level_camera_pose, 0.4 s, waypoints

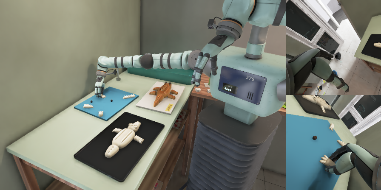R -255 586 1085, 0 100 0, -28 0 -96, 20, tips 12 22 105, 18 54 106, 4 55 105. L 177 207 502, 0 100 0, 74 0 67, 81, tips 13 10 103, 18 -89 104, 3 -90 105. Base. Camera 1474, 1 47 88, 100 -2 0
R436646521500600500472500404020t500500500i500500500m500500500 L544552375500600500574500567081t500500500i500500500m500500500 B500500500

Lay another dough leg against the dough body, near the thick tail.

R436647521500600500472500404003t501508498i499493498m500498499 L544552376500600500574500567081
